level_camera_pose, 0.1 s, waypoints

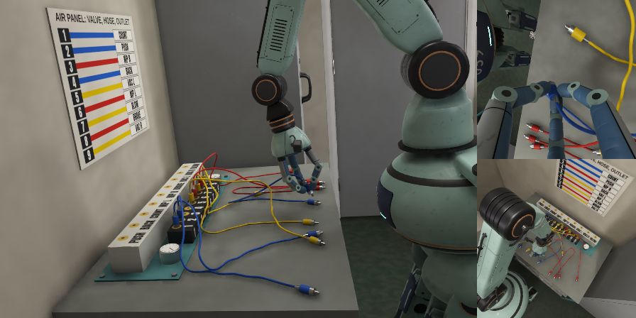R 124 356 990, 25 96 -11, -89 27 37, 8, tips 0 -17 145, 8 5 145, -9 5 145. Base. Camera 1271, -3 26 96, 99 11 0
R531589497525596489411527537008t500500500i500500500m500500500 B500500500

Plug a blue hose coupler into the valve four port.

R529585497525596490411527537000t500514492i482490488m518490488 B499500500
